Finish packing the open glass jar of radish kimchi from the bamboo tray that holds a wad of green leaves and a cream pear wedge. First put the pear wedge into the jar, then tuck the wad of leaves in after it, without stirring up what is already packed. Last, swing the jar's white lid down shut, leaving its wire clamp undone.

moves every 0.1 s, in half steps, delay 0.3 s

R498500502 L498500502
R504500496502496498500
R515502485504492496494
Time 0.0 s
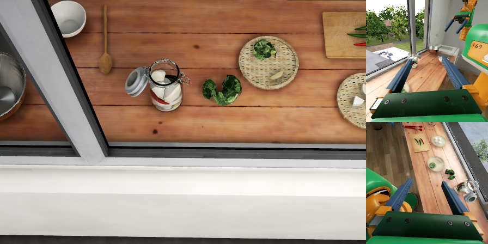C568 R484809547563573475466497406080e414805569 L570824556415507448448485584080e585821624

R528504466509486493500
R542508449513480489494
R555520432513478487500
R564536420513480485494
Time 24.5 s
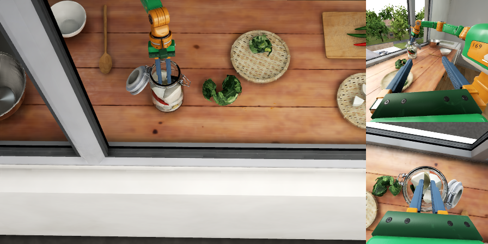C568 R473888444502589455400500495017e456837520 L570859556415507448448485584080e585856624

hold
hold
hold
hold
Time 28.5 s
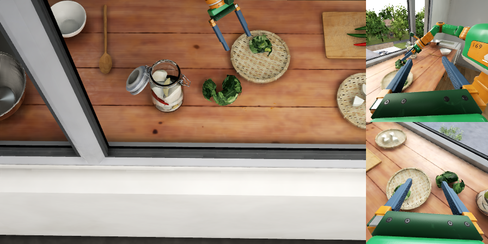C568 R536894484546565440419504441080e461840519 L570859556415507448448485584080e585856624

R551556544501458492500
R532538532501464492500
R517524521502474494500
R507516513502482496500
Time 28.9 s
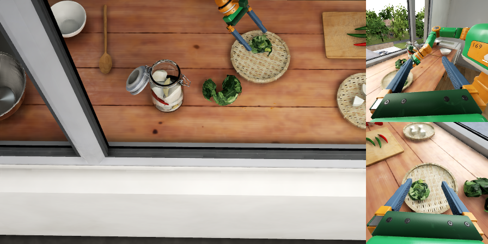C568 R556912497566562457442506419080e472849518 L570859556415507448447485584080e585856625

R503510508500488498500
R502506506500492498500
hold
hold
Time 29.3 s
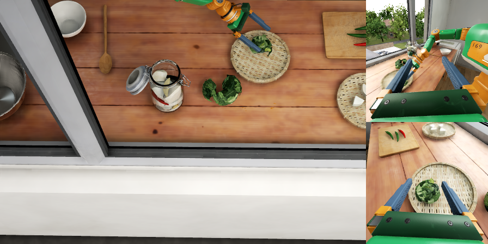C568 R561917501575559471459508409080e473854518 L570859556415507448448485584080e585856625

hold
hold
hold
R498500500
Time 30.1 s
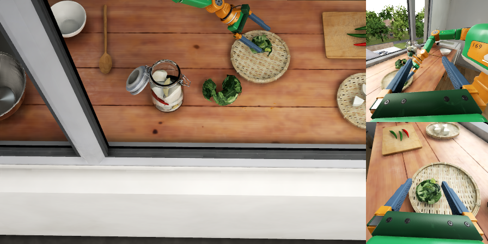C568 R562919502577559475463508407080e472855518 L570859556415507448448485584080e585856625

R498510498
R498522494498498500500
R498524496
R498522500
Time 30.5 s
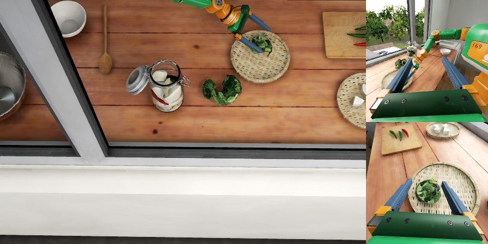C568 R561919501577559475463508407080e472855518 L570859556415507448448485584080e585856625

R498518500
R498514502
R498508502
hold
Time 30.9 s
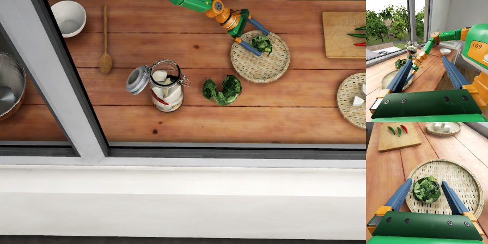C568 R561924500577559475464508407080e473859519 L570859556415507448448485584080e585856625

R498500502
R498500502500500500497
hold
hold
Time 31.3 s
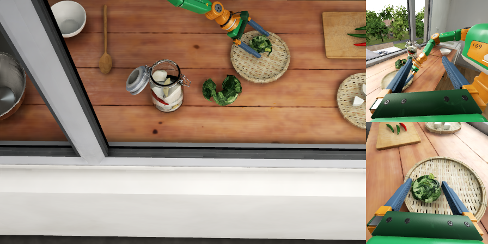C568 R561926500577559475464508407080e473861520 L570859556415507448448485584080e585856625

R500500502500500500497
hold
R498498502500500500497
hold
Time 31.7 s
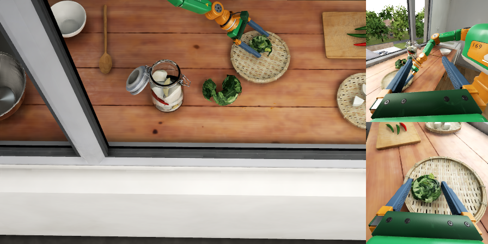C568 R561926500577559475464508407077e473861520 L570859556415507448448485584080e585856625

R498498502500500498497
hold
R498500502500500500497
hold
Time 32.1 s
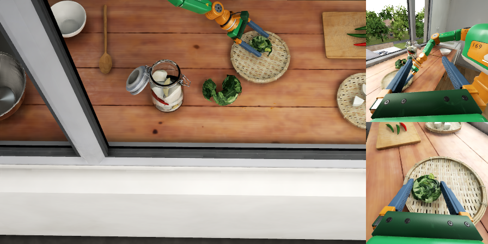C568 R561926500577559475464508407071e473861520 L570859556415507448448485584080e585856625

R498500502500500500497
hold
R498500502500500500497
hold
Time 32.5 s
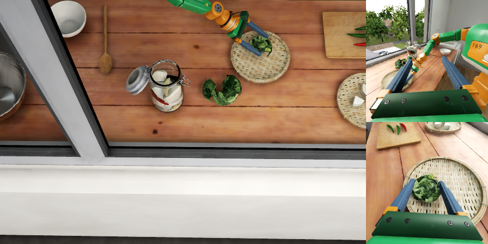C568 R561926500577558475464508407065e473861520 L570859556415507448448485584080e585856625

R498500502500500500497
hold
R498498502500500500497
hold
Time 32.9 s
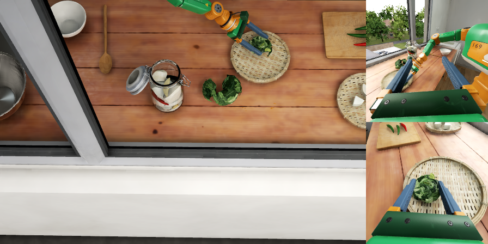C568 R561926500577558475464508407059e473861520 L570859556415507448448485584080e585856625

R500500502500500500497
hold
R498500502500500500497
hold
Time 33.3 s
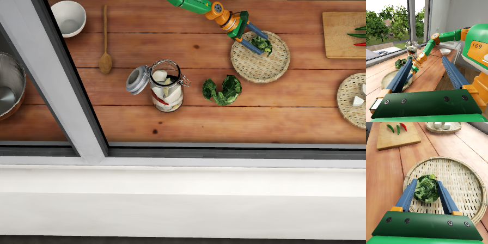C568 R561926500577558476464508407053e473861520 L570859556415507448448485584080e585856625

R498498502500500500497
hold
R498500502500500500497
hold
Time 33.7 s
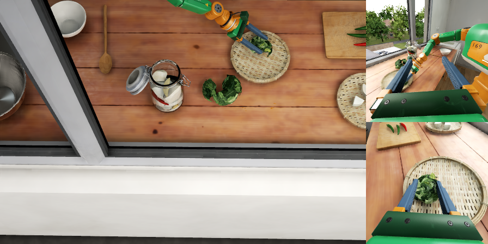C568 R561926500577559476464508407048e473861520 L570859556415507448448485584080e585856625

R498498502498500500497
hold
R500500502500500500497
hold
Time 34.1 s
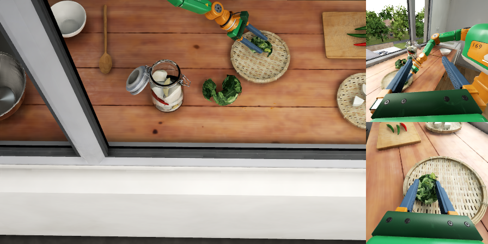C568 R561926500577559476464508407042e473861520 L570859556415507448448485584080e585856625

R498500502500500500497
hold
R498500502500500500497
hold
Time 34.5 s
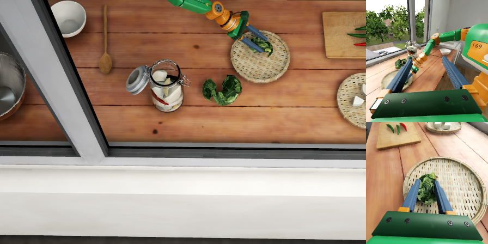C568 R561926500577559475464508407037e473861520 L570859556415507448448485584080e585856625

R498500502500500500497
hold
R498498500500500500497
hold
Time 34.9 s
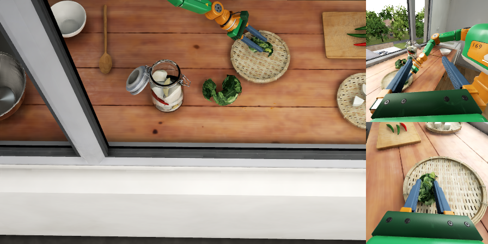C568 R561926500577559475464508407032e473861520 L570859556415507448448485584080e585856625

R500500502500500500497
hold
R498500502500500500497
hold
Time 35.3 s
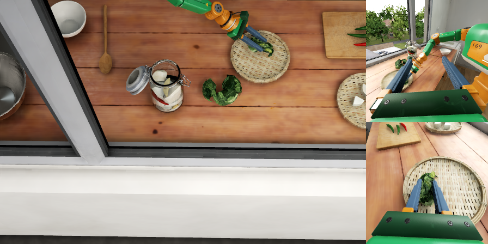C568 R561926500577559475464508407027e473861520 L570859556415507448448485584080e585856625

hold
hold
R498500502500500500497
R498500502500500500496
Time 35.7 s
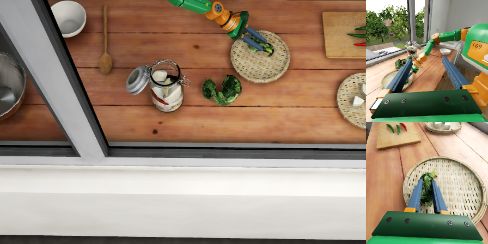C568 R561926500577559475464508407023e473861520 L570859556415507448448485584080e585856625

hold
hold
R496494500500504500500
R494486498500510500500
R486476493502516502500
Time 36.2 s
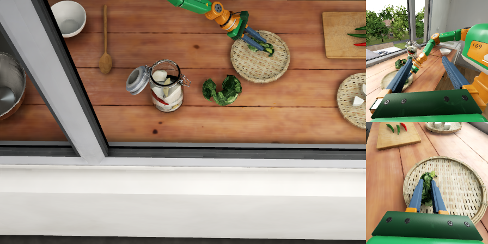C568 R561926500577559476464508407020e473861520 L570859556415507448448485584080e585856624

R477466488504522504500
R461446479504528506500
R446430470504534506500
R434424463506536506497e466436496 Le498500494
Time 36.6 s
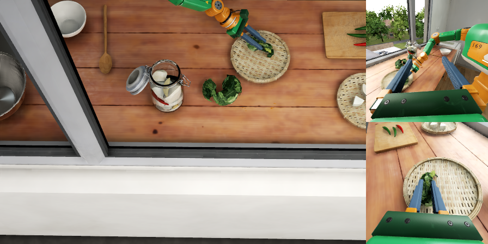C568 R560923499575559470458509410019e472858519 L570859556415507448448485584080e585856625

R429422457506534506496
R425420453504530506500
R423422453504528504500
R423422453504526504500
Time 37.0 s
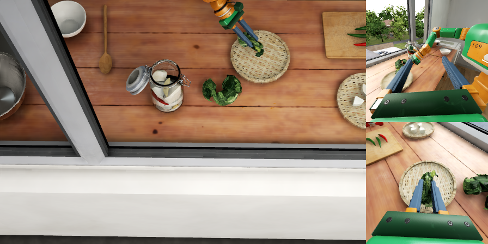C568 R549909493563563456437509423017e466846518 L570859556415507448448485584080e585856624

R423424451504524504500
R421426451504524504500
R419428448506524504500
R419432448506524506500
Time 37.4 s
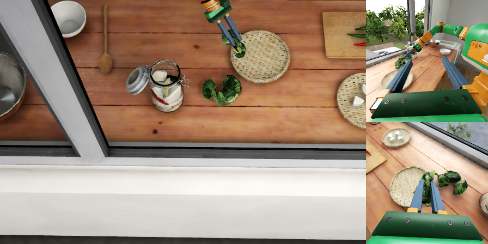C568 R533892482551567446422509438016e453838520 L570859556415507448448485584080e585856624

R415430446504524506500
R416434444504524506500
R414438444506524506500
R412442444506524506500
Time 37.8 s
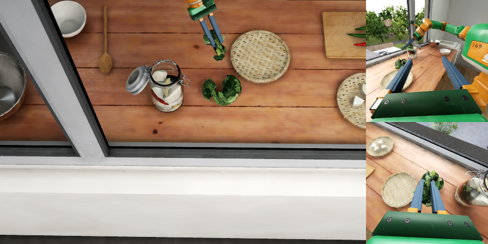C568 R515876471539572442412509453016e444836524 L570859556415507448448485584080e585856624

R410450442506524506500e516470499
R406462439507528509500
R410478442507530511500
R429504453507526511500
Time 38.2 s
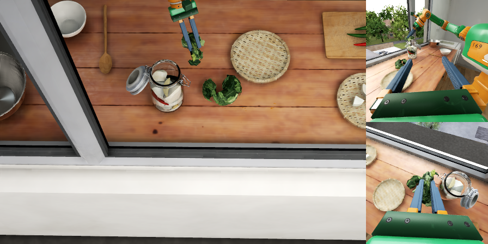C568 R499865461528576441406508467016e443834525 L570859556415507448448485584080e585856624

R450524467505522510500
R471526480503516508500
R485518491502510504500
R492508499
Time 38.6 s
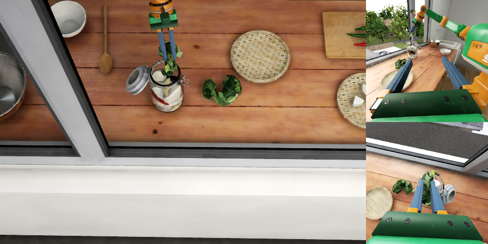C568 R478860447510582444401504488016e450828524 L570859556415507448447485584080e585856624

hold
hold
hold
hold
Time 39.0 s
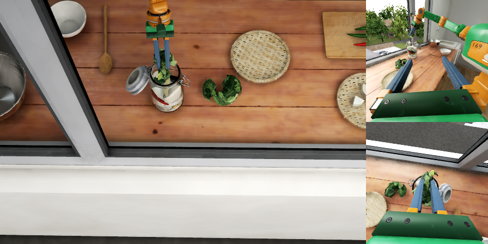C568 R474864444503584446400501495016e453829523 L570859555415507448447485584080e585856624

hold
R502498506
hold
R502498506
hold
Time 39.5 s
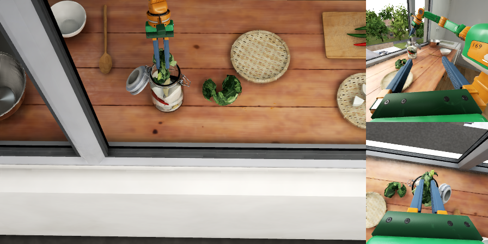C568 R474864444503584445400500496016e453829523 L570859556415507448448485584080e585856624

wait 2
R500520502504500500500
R502542500508500503500
R502554498510498501500
R500556498510498501500
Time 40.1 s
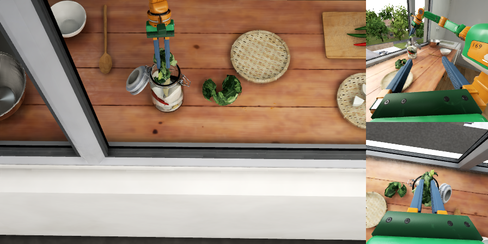C568 R474864444503584445400500496016e453829523 L570859556415507448448485584080e585856624

R500552500508500501500
R500544500506500500500
R500534500504500500500
R502524502504500500500
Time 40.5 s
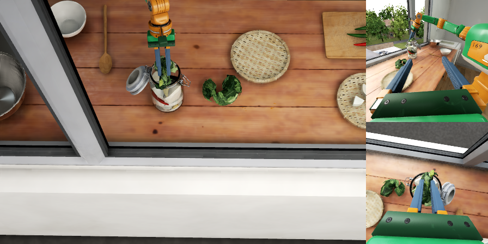C568 R474876443502587451400500495016e457832521 L570859555415507448448485584080e585856624

R500512504
hold
hold
hold
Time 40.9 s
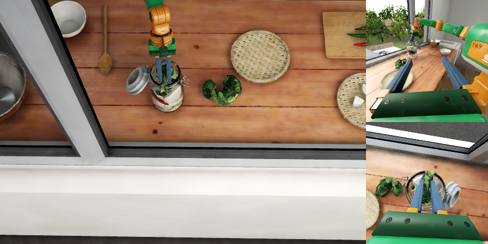C568 R474884442502589455400500495016e461836519 L570859556415507448447485584080e585856624

hold
hold
R502500506
R502504506498500498500
R502508506
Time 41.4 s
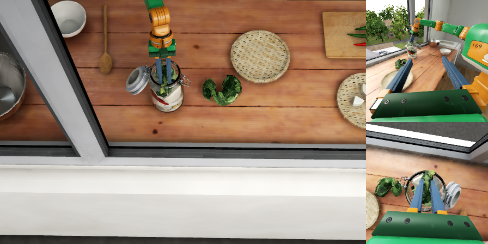C568 R474884442502589455400500495016e461836519 L570859556415507448448485584080e585856624

R500508506
R500508506
R502508506
R500508506
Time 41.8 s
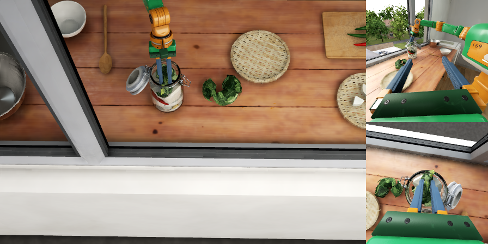C568 R474886442503589455400500495016e459836519 L570859556415507448448485584080e585856624

R500508506
R500506506500500500524
hold
hold
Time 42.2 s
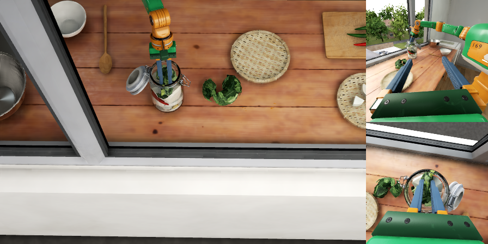C568 R474888442503589455400500495016e458837519 L570859556415507448448485584080e585856624

hold
R500498504
hold
hold
R499480508
